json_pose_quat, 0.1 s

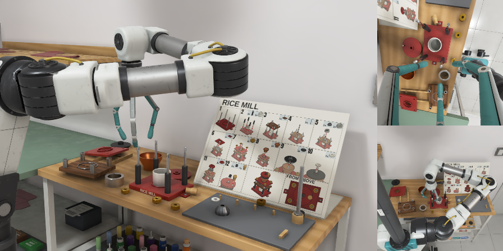R 386 -168 161, 10 1 -100, -90 43 -9, 75, tips 0 -45 200, 38 22 200, -38 22 200. Base. Camera -531 -906 471, 83 50 -22, 52 -85 2
{"arm": {"position": [0.386, -0.168, 0.161], "rotation": [0.045, -0.535, 0.844, -0.023], "gripper": 0.075, "thumb": [0.000, -0.045, 0.200], "index": [0.038, 0.022, 0.200], "middle": [-0.038, 0.022, 0.200]}, "base": [0.000, 0.000, 0.000]}

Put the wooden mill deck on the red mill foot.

{"arm": {"position": [0.387, -0.148, 0.161], "rotation": [0.044, -0.609, 0.792, -0.023], "gripper": 0.105, "thumb": [0.000, -0.061, 0.200], "index": [0.053, 0.030, 0.200], "middle": [-0.053, 0.030, 0.200]}}
